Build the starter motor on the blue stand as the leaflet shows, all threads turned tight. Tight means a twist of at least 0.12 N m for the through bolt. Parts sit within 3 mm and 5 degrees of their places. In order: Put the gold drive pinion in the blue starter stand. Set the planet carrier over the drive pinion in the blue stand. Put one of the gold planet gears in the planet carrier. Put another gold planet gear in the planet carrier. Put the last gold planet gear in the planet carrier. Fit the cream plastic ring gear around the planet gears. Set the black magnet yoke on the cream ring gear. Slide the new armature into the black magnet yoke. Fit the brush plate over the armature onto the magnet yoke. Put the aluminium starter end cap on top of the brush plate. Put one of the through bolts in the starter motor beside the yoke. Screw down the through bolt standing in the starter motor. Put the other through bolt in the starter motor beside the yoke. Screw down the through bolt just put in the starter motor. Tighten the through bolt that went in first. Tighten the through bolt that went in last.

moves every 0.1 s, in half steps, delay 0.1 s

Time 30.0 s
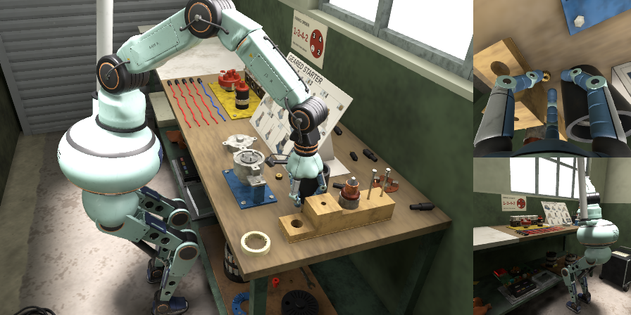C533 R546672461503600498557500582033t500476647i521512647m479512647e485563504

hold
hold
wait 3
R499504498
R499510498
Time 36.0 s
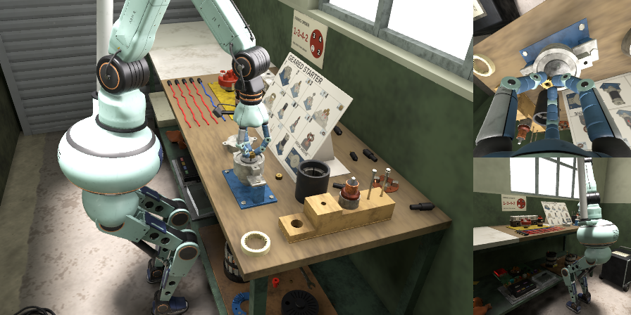C533 R511650486501600495558503581013t500482646i507504644m485509646e457531527

R500514500
R500512500
R500506500
hold
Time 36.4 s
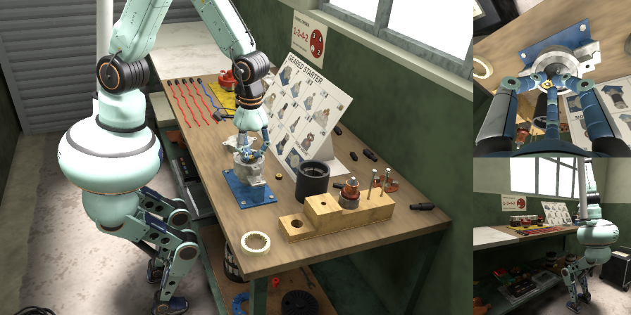C533 R511653486501600495558503581013t500482646i507504644m485509646e458532526

hold
Rt500502499m501497499
R499500503t500501500m501500500
Rt500498500i502501500m498501500
Rt500496500i504502500m496502500
Rt500496500
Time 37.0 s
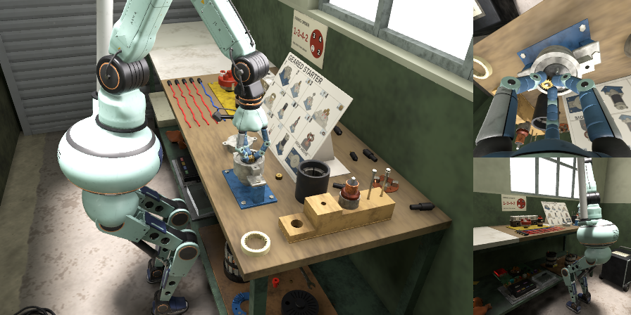C533 R510653486501600495558503581014t500481647i507504644m485510646e458532526

Ri504502501m498501500
Rt500499500i507504502
Ri508505502
Ri507504502m499500501
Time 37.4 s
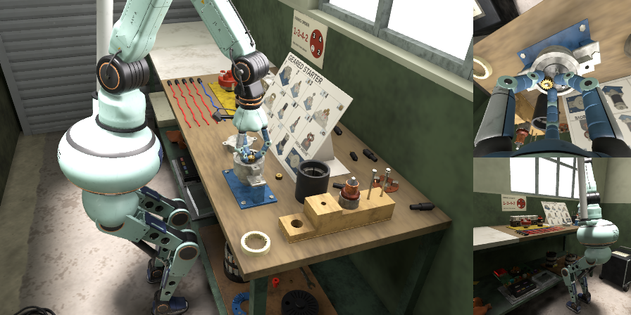C533 R510653486501600495558503581022t500477647i511506644m482511646e458532526

hold
R502496499
R503478501500502500500i502501501
R508460503502510499500
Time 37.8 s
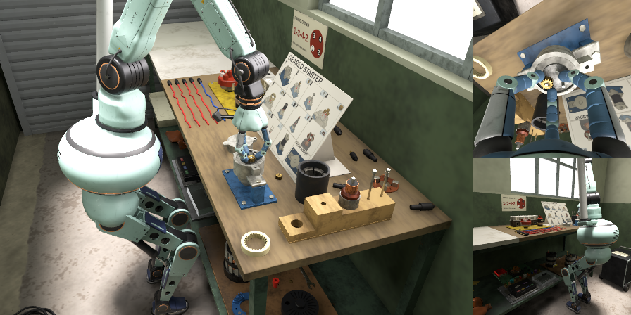C533 R511653486501600495558503581028t500477646i518510646m481511647e458532526

R522460510503526497500
R538468517507544495500
R550478524510556493500
R554488529512560493500
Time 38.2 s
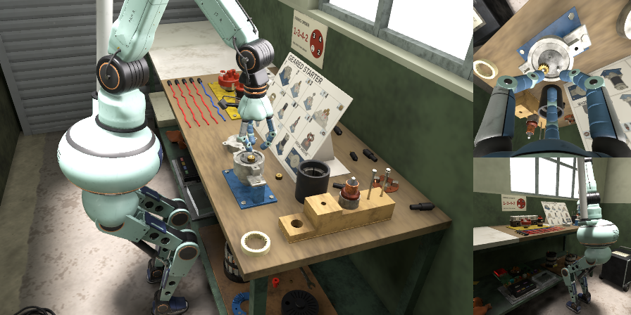C533 R515645488503600498573500569029t500477646i520511647m481511647e456531528

R555502533513560494500
R554516535515562496500
R550532535516562497500
R545546535516562502500
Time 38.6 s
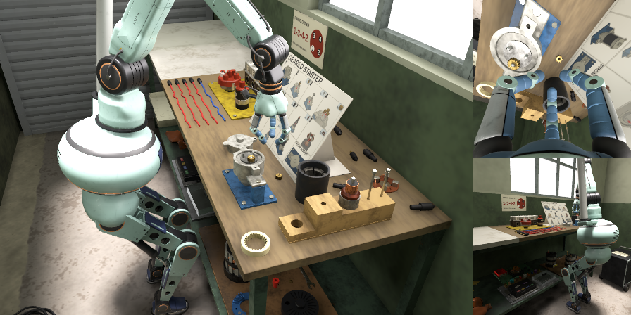C533 R526644494506600504594493534029t500477646i520511647m481511647e461534528

R535566526509558507500
R525582518504550509500
R512584503496528511500
R500574489489506509500
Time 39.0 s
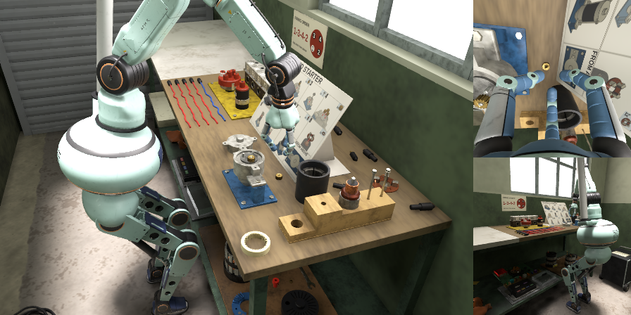C533 R536659501506599509599496485029t500477646i520511647m481511647e472542525

R494550485487494506500
R495528489490492502500
R497514493494494501500
R498508496498496501500
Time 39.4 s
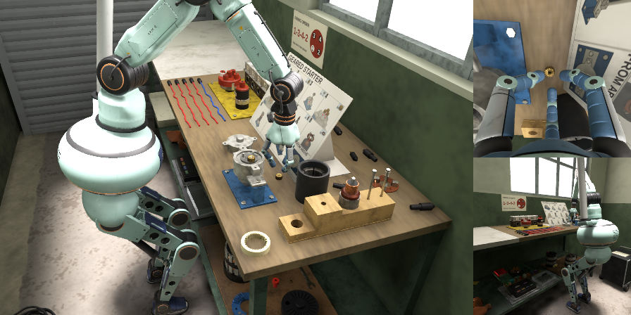C533 R535671499500600501599500485029t500477646i520511647m481511647e478548524

hold
hold
hold
R497510499
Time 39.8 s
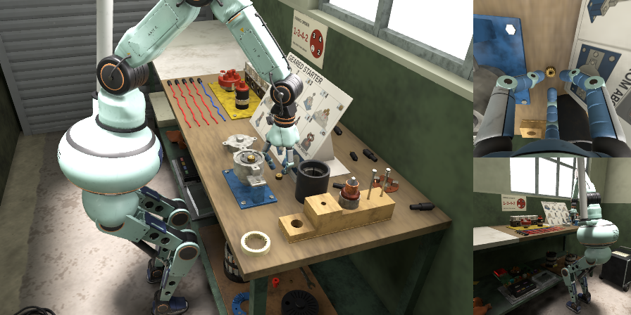C533 R535672498500600500599500487029t500477646i520511647m481511647e479548524

R496522500
R496528500
R496530500
R497526499
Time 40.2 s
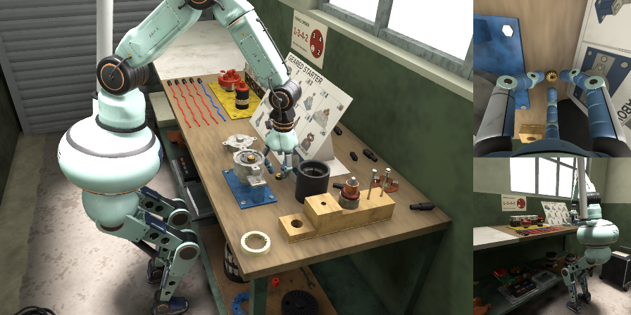C533 R534677498500600500599500487029t500477646i520511647m481511647e480550523

R500518500
R500510500
hold
hold
Rt500505500i496498500m504498500
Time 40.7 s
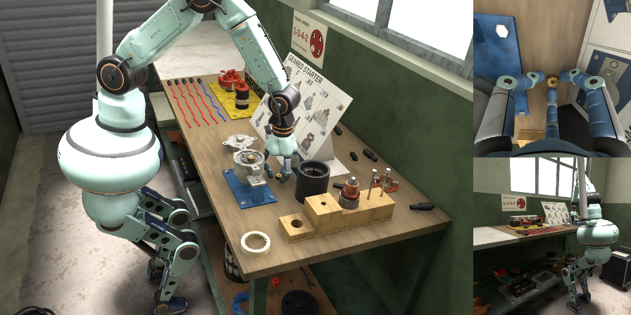C533 R534680498500600500599500487029t500477646i520511647m481511647e482552522

hold
Ri495498500m505498500
Rt500505500i495498500m505497500
Ri495498500
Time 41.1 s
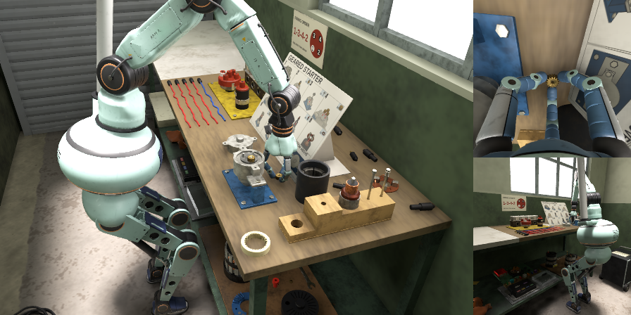C533 R534680498500600500599500487021t500482646i516509647m484509647e482552522

Rt500505500i495497500m505497500
Rt500501499i498499499m502499499
Rt500504498i494497497m506497497
R498504501t500506497i491495495m509495495
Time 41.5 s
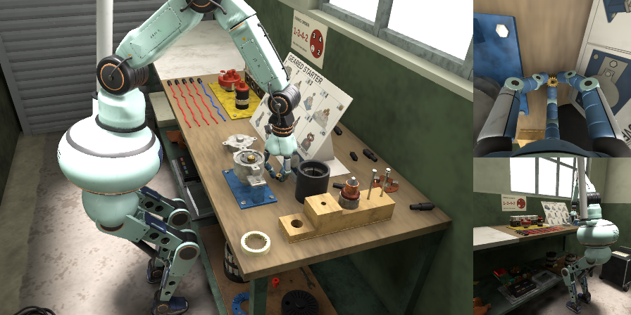C533 R534680498500600500599500487016t500484647i515509647m486508647e482552522

Rt500506497
hold
hold
R500480500
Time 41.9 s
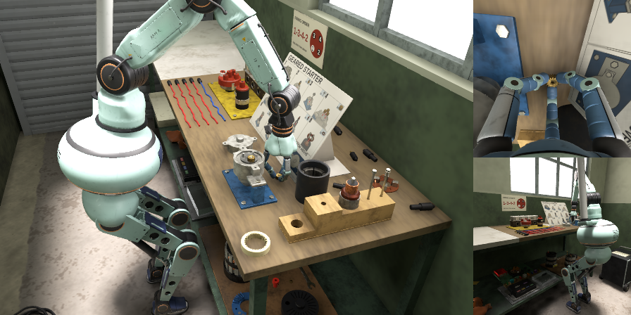C533 R534680498500600500599500487015t500485646i514508646m487508646e482552522

R500454500
R500426500
R497408499
R489392494498496501500
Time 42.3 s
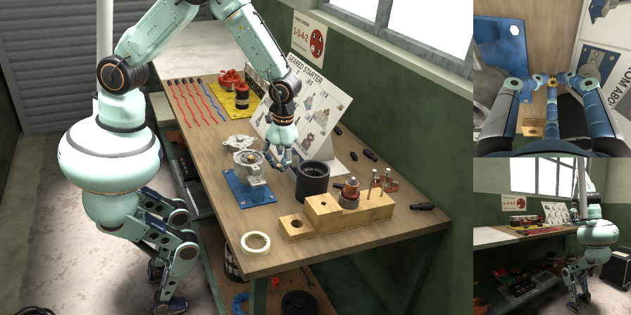C533 R534668498500600500599500487014t500485646i514508646m487507646e478547524

R476386489498492501500
R450408480500486500500
R426436471501480502500
R420472471501482502500
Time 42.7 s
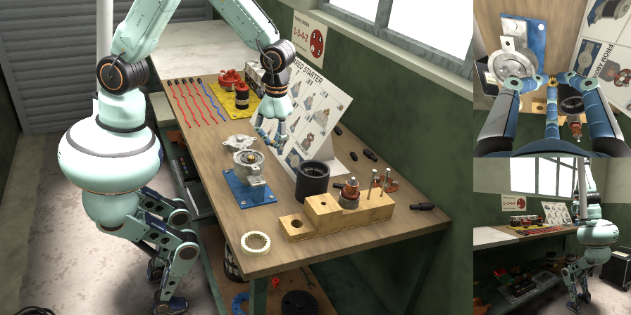C533 R526647495501600500600499495014t500485646i514508646m487507646e464536528

R430500478501486502500
R458518488
R482520493
R497514497
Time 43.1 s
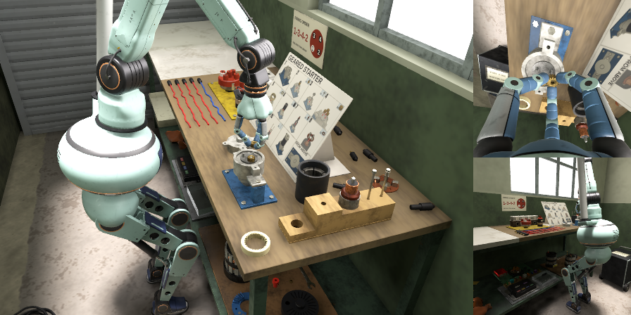C533 R513647491500600500600500503014t500485646i514508646m487507646e456531528

R500508500
Ri493494496m509496496
R500502500
hold
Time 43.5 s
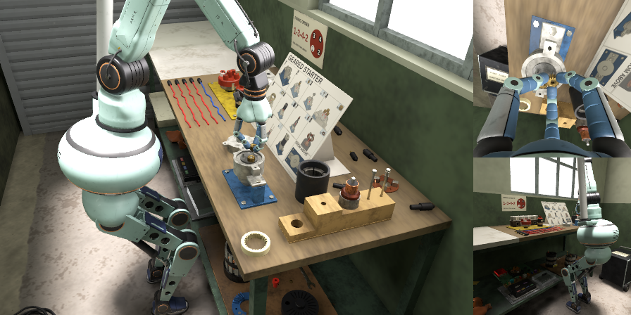C533 R513648491500600500600500503014t500485646i514508646m487507646e457531528

hold
hold
R500504500
R498510501
R498512501
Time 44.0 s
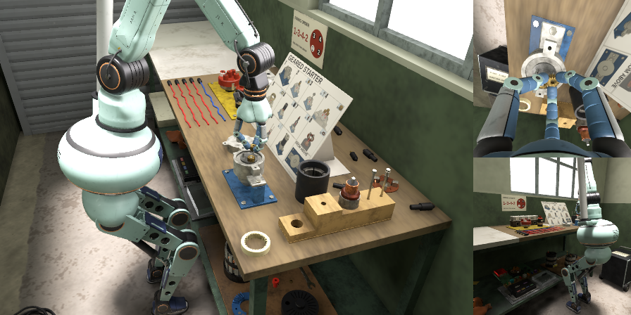C533 R513648490500600500600500503014t500485646i514507646m487507646e457532528

R500512500
R502512499
R500514500
R500514500
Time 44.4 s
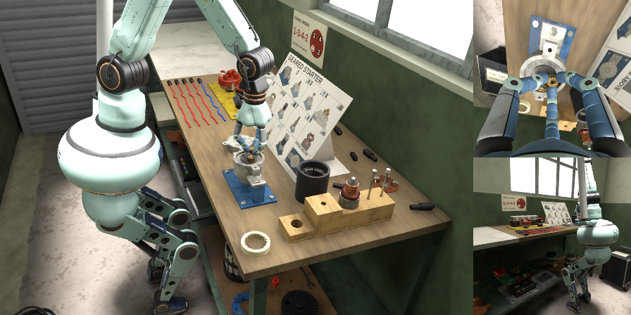C533 R513651490500600500600500503014t500485646i514507646m487507646e458532527

R500510500
R500506500i492496496m508496496
hold
hold
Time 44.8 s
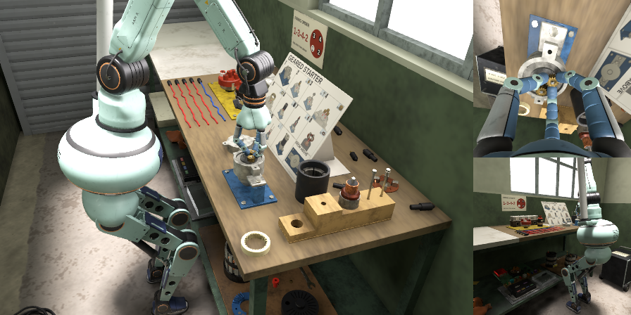C533 R513654490500600500600500503014t500485646i514507646m487507646e460533526

Rt500503499i496498498m504498498
Rt500499500i500499500m501500500
Rt500498500i502501500m498501500
Rt500497500i503501500m497502500
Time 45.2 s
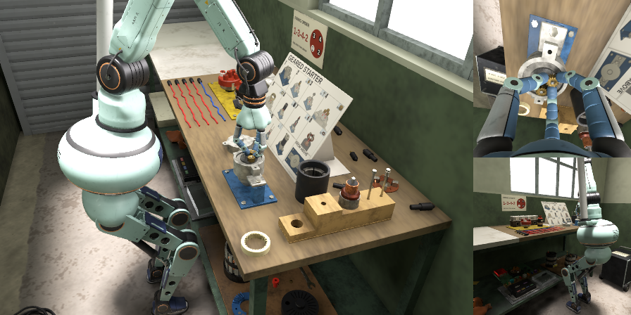C533 R513654491500600500600500503015t500485646i515508647m487508646e460533526

hold
Rt500498500
R503490501500498500500t500492500i505503500m492504500
R507468506500494500500t500490500i505504500m491505500
